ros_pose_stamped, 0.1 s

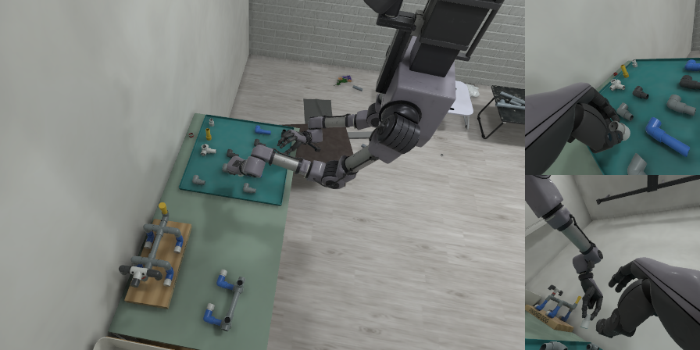R 425 -4 152, 58 77 -27, 24 16 96, 60, tips 15 9 125, 24 84 126, 5 83 126, -11 40 66, -27 38 59. L 585 152 124, 1 -21 -98, -93 35 -9, 12, tips 15 -31 124, 21 -59 126, 5 -57 125, -12 -42 56, -28 -40 51. Base. Camera 258 1033 1428, 14 -56 -82, -96 -28 3
right_pose: {position: {x: 0.4248, y: -0.0045, z: 0.1522}, orientation: {x: 0.290, y: 0.743, z: 0.580, w: 0.165}}
right_gripper: {position: 0.0601}
right_thumb: {thumb_x: 0.0151, thumb_y: 0.0086, thumb_z: 0.1245}
right_index: {index_x: 0.0239, index_y: 0.0841, index_z: 0.1256}
right_middle: {middle_x: 0.0050, middle_y: 0.0834, middle_z: 0.1258}
right_ring: {ring_x: -0.0113, ring_y: 0.0401, ring_z: 0.0659}
right_little: {little_x: -0.0271, little_y: 0.0378, little_z: 0.0594}
left_pose: {position: {x: 0.5850, y: 0.1518, z: 0.1236}, orientation: {x: 0.563, y: -0.820, z: 0.091, w: 0.055}}
left_gripper: {position: 0.0122}
left_thumb: {thumb_x: 0.0151, thumb_y: -0.0307, thumb_z: 0.1241}
left_index: {index_x: 0.0215, index_y: -0.0588, index_z: 0.1256}
left_middle: {middle_x: 0.0050, middle_y: -0.0570, middle_z: 0.1252}
left_ring: {ring_x: -0.0117, ring_y: -0.0418, ring_z: 0.0559}
left_little: {little_x: -0.0277, little_y: -0.0399, little_z: 0.0513}
base: {forward: 0.0000, left: 0.0000, turn_left: 0.000}

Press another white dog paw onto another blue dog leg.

right_pose: {position: {x: 0.4357, y: -0.0072, z: 0.1653}, orientation: {x: 0.298, y: 0.745, z: 0.593, w: 0.061}}
right_gripper: {position: 0.0602}
right_thumb: {thumb_x: 0.0151, thumb_y: 0.0111, thumb_z: 0.1245}
right_index: {index_x: 0.0240, index_y: 0.0842, index_z: 0.1256}
right_middle: {middle_x: 0.0050, middle_y: 0.0811, middle_z: 0.1253}
right_ring: {ring_x: -0.0114, ring_y: 0.0401, ring_z: 0.0660}
right_little: {little_x: -0.0271, little_y: 0.0376, little_z: 0.0591}
left_pose: {position: {x: 0.5814, y: 0.1268, z: 0.1320}, orientation: {x: 0.571, y: -0.799, z: 0.160, w: 0.100}}
left_gripper: {position: 0.0005}
left_thumb: {thumb_x: 0.0171, thumb_y: -0.0510, thumb_z: 0.1167}
left_index: {index_x: 0.0205, index_y: -0.0469, index_z: 0.1213}
left_middle: {middle_x: 0.0050, middle_y: -0.0471, middle_z: 0.1209}
left_ring: {ring_x: -0.0115, ring_y: -0.0415, ring_z: 0.0564}
left_little: {little_x: -0.0275, little_y: -0.0400, little_z: 0.0512}
